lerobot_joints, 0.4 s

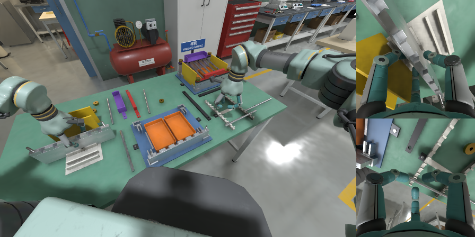R joints 101 17 -110 67 -99 94 -113, 599 -109 900, -4 4 -100, 64 -76 -6, 30, tips 0 -23 133, 19 11 132, -20 11 132. L joints 101 95 -104 120 -126 106 -149, 308 494 870, 1 0 -100, -77 -64 0, 38, tips 0 28 146, 23 -13 147, -24 -13 147. Torso joints 303. Base. Camera 102 18 1335, 65 13 -75, 19 -98 0
{"right_j1.pos": 100.6, "right_j2.pos": 17.3, "right_j3.pos": -109.8, "right_j4.pos": 66.6, "right_j5.pos": -98.9, "right_j6.pos": 94.3, "right_j7.pos": -113.0, "right_grip.pos": 21, "right_thumb_x.pos": 0.0, "right_thumb_y.pos": -23.1, "right_thumb_z.pos": 132.5, "right_index_x.pos": 19.5, "right_index_y.pos": 11.5, "right_index_z.pos": 132.3, "right_middle_x.pos": -20.3, "right_middle_y.pos": 11.1, "right_middle_z.pos": 132.3, "left_j1.pos": 101.5, "left_j2.pos": 95.1, "left_j3.pos": -104.2, "left_j4.pos": 120.0, "left_j5.pos": -126.1, "left_j6.pos": 106.1, "left_j7.pos": -148.9, "left_grip.pos": 27, "left_thumb_x.pos": 0.0, "left_thumb_y.pos": 27.5, "left_thumb_z.pos": 146.5, "left_index_x.pos": 23.5, "left_index_y.pos": -13.3, "left_index_z.pos": 146.6, "left_middle_x.pos": -23.7, "left_middle_y.pos": -13.5, "left_middle_z.pos": 146.7, "t1.pos": 302.5, "forward.pos": 0.0, "left.pos": 0.0, "turn_left.pos": 0.0}

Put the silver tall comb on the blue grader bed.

{"right_j1.pos": 100.6, "right_j2.pos": 17.3, "right_j3.pos": -109.8, "right_j4.pos": 66.6, "right_j5.pos": -98.9, "right_j6.pos": 94.3, "right_j7.pos": -113.0, "right_grip.pos": 21, "right_thumb_x.pos": 0.0, "right_thumb_y.pos": -23.0, "right_thumb_z.pos": 132.2, "right_index_x.pos": 19.3, "right_index_y.pos": 11.5, "right_index_z.pos": 132.4, "right_middle_x.pos": -20.6, "right_middle_y.pos": 11.3, "right_middle_z.pos": 132.3, "left_j1.pos": 101.5, "left_j2.pos": 95.1, "left_j3.pos": -104.2, "left_j4.pos": 120.0, "left_j5.pos": -126.0, "left_j6.pos": 106.1, "left_j7.pos": -148.9, "left_grip.pos": 12, "left_thumb_x.pos": 0.0, "left_thumb_y.pos": 16.9, "left_thumb_z.pos": 143.9, "left_index_x.pos": 11.1, "left_index_y.pos": -6.6, "left_index_z.pos": 142.5, "left_middle_x.pos": -11.3, "left_middle_y.pos": -6.6, "left_middle_z.pos": 142.6, "t1.pos": 302.5, "forward.pos": 0.1, "left.pos": -0.1, "turn_left.pos": 0.0}
